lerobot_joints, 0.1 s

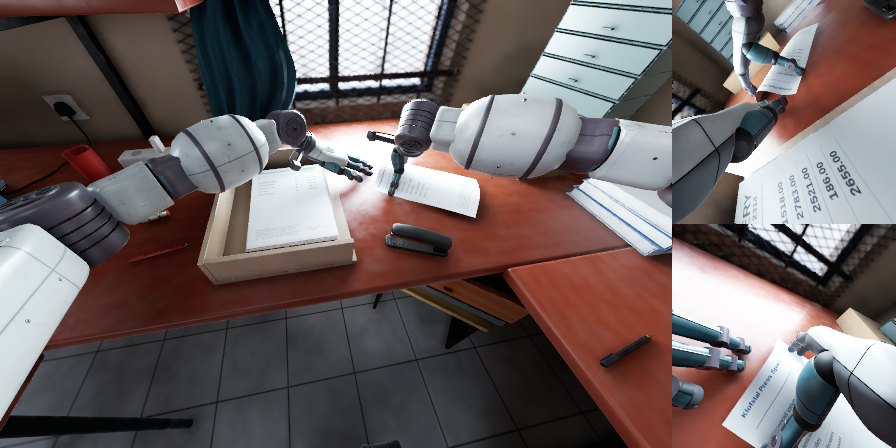R joints 120 56 -92 106 46 -78 86, 816 -312 7, 2 0 -100, 87 -49 2, 119, tips 21 -31 141, 30 142 145, 6 147 144. L joints 110 22 -80 77 91 -51 -40, 854 -113 -23, 18 -6 -98, -8 99 -7, 35, tips 73 -128 92, 38 -177 120, 6 -189 126. Torso joints 271. Camera 255 -13 457, 65 -12 -75, -17 -98 0
{"right_j1.pos": 119.6, "right_j2.pos": 56.0, "right_j3.pos": -92.2, "right_j4.pos": 106.0, "right_j5.pos": 45.9, "right_j6.pos": -78.4, "right_j7.pos": 86.4, "right_grip.pos": 100, "right_thumb_x.pos": 20.6, "right_thumb_y.pos": -30.9, "right_thumb_z.pos": 141.3, "right_index_x.pos": 29.6, "right_index_y.pos": 142.3, "right_index_z.pos": 145.4, "right_middle_x.pos": 6.0, "right_middle_y.pos": 147.3, "right_middle_z.pos": 143.5, "left_j1.pos": 110.3, "left_j2.pos": 21.6, "left_j3.pos": -80.0, "left_j4.pos": 77.4, "left_j5.pos": 90.7, "left_j6.pos": -51.1, "left_j7.pos": -39.8, "left_grip.pos": 29, "left_thumb_x.pos": 72.8, "left_thumb_y.pos": -128.1, "left_thumb_z.pos": 91.6, "left_index_x.pos": 37.6, "left_index_y.pos": -177.1, "left_index_z.pos": 119.7, "left_middle_x.pos": 6.4, "left_middle_y.pos": -189.2, "left_middle_z.pos": 126.0, "t1.pos": 270.9}

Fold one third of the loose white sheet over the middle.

{"right_j1.pos": 119.0, "right_j2.pos": 55.9, "right_j3.pos": -92.5, "right_j4.pos": 105.4, "right_j5.pos": 45.9, "right_j6.pos": -77.7, "right_j7.pos": 86.2, "right_grip.pos": 100, "right_thumb_x.pos": 21.3, "right_thumb_y.pos": -30.6, "right_thumb_z.pos": 141.1, "right_index_x.pos": 30.2, "right_index_y.pos": 141.7, "right_index_z.pos": 145.8, "right_middle_x.pos": 5.9, "right_middle_y.pos": 145.3, "right_middle_z.pos": 144.1, "left_j1.pos": 110.5, "left_j2.pos": 21.1, "left_j3.pos": -80.3, "left_j4.pos": 76.8, "left_j5.pos": 90.6, "left_j6.pos": -51.6, "left_j7.pos": -39.8, "left_grip.pos": 28, "left_thumb_x.pos": 72.7, "left_thumb_y.pos": -127.8, "left_thumb_z.pos": 91.8, "left_index_x.pos": 37.8, "left_index_y.pos": -175.9, "left_index_z.pos": 121.2, "left_middle_x.pos": 7.0, "left_middle_y.pos": -188.0, "left_middle_z.pos": 127.5, "t1.pos": 270.5}
